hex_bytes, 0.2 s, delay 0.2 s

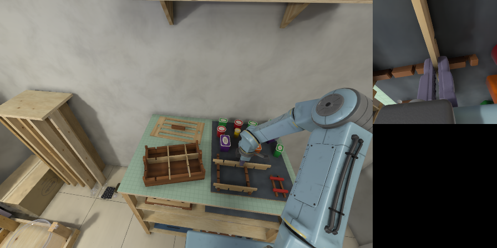R 279 691 459, 0 100 0, 14 0 99, 5. Camera 740, 0 68 73, 100 0 0

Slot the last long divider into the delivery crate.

80380A627800800800FFF
